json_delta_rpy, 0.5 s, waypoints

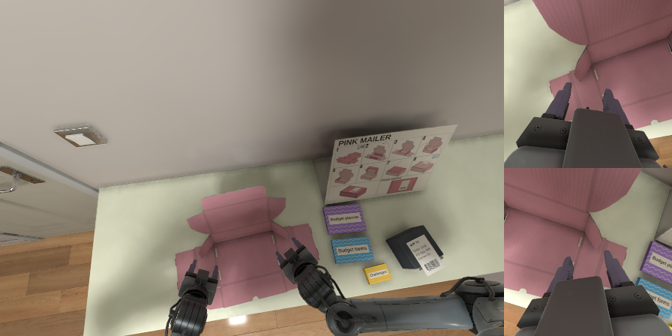R 238 -138 111, 50 7 -86, 45 -87 19, 60. L 237 140 110, 50 -8 -86, -45 -87 -19, 60. Base. Head -12 68. Camera 216 -12 927, 37 -8 -92, -21 -98 0

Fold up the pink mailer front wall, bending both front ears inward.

{"right": {"position": {"x": -24.1, "y": -11.1, "z": 2.4}, "rotation": {"roll": -9.3, "pitch": 13.7, "yaw": 36.2}}, "left": {"position": {"x": -24.1, "y": 10.4, "z": 2.6}, "rotation": {"roll": 9.3, "pitch": 13.8, "yaw": -36.0}}, "base": {"forward": 0.1, "left": 0.0, "turn_left": 0.0}}
